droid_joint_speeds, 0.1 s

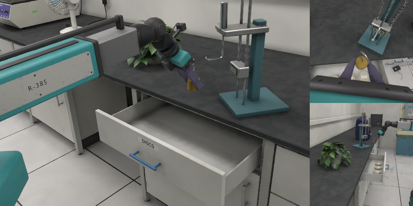R joints 44 93 122 -9 -60 -163, 594 -571 319, 30 -48 -83, -85 -53 0, 44. Torso joints 587. Camera -469 -459 792, 89 3 -45, 0 -100 -6

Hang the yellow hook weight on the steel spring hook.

[0.09, 0.06, 0.040, 0.16, -0.03, -0.22, 0.73, 0.000]
